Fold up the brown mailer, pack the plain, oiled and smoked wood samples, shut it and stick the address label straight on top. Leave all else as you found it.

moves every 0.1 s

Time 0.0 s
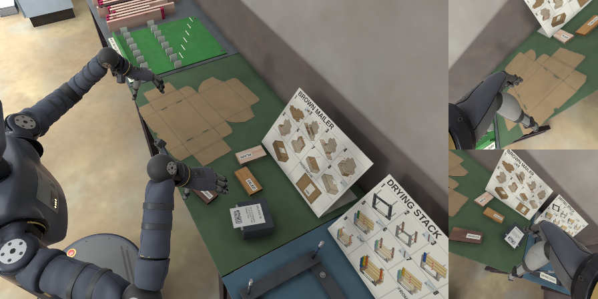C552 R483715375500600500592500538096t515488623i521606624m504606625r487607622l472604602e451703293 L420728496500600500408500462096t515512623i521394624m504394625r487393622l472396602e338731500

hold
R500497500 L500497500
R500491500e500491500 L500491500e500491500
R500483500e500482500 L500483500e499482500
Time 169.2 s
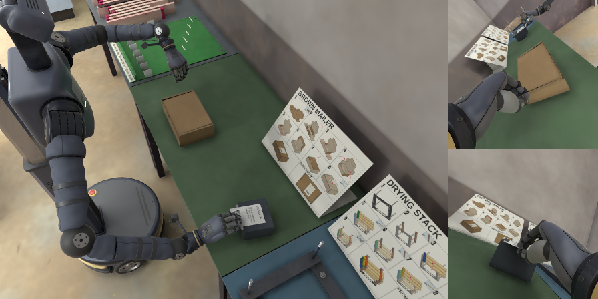C552 R507766377575547546549413509002t515540624i521555625m504559626r488559622l473553609e394725339 L442753549508599488444514582000t514456623i521446625m504450625r488449622l473447609e351719588

R501501500t500506498 Li500502500
Rt500504499i499496499e495509504
Re489519508
Re487522511
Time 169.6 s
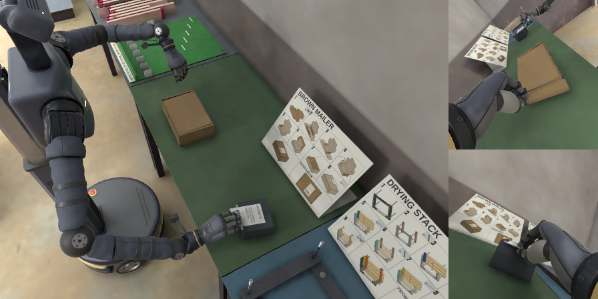C552 R507766377575547546549413510001t515540624i521554625m504558625r488558622l473553609e392729341 L442753549508599488444514582000t514456623i522446626m504450625r488449622l473447609e351719588

Rt501505498e488522512
Re490521513
Re491520514
Re492519515
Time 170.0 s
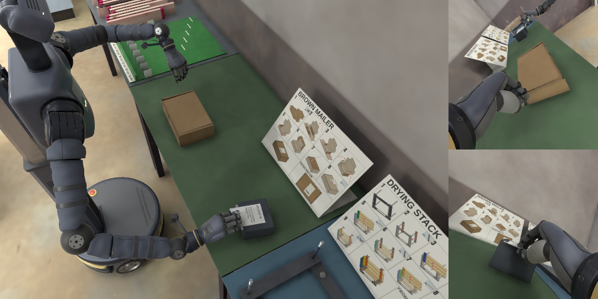C552 R507766377575547546549413510001t515540624i521554625m504558625r488558621l473553609e387738346 L442753549508599488444514582000t514456623i522446626m504450625r488449622l473447609e351719588

Re493518515
Re494517516
Re495517517
Re496517517
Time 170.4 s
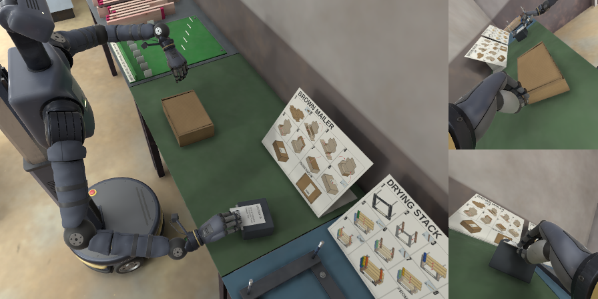C552 R507766377575547546549413510001t515540624i521554625m504558625r488558621l473553609e384746353 L442753549508599488444514582000t514456623i522446626m504450625r488449622l473447609e351719588

Re497517518
Re498516520
Re499516521
Re501516522
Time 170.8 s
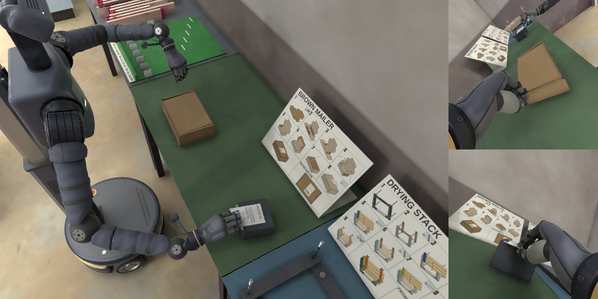C552 R507766377575547546549413510001t515540624i521554625m504558625r488558621l473553609e384753361 L442753549508599488444514582000t514456623i522446626m504450625r488449622l473447609e351719588

R500499500e500511516 Li500502499
R500495500e499504506 L502500500500501500500
R499491499e497499498 L503500500
R498488499t500501500i500498499e495496494
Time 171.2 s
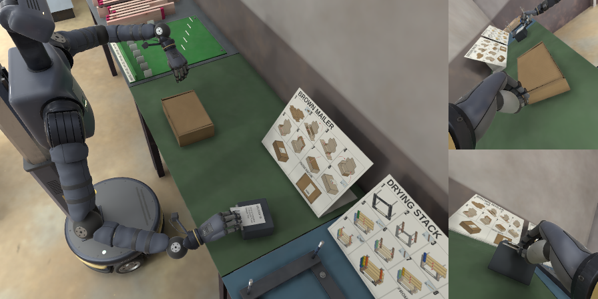C552 R507764377575548546549413509000t515541623i521554625m504557625r488557621l473553609e383755365 L443753549507599488445514582000t514456623i522447626m504450625r488449622l473447609e352719588

R496485499t500502500i500497499e494494492
R495482499t500501500i500498499
R495480499
R494478499
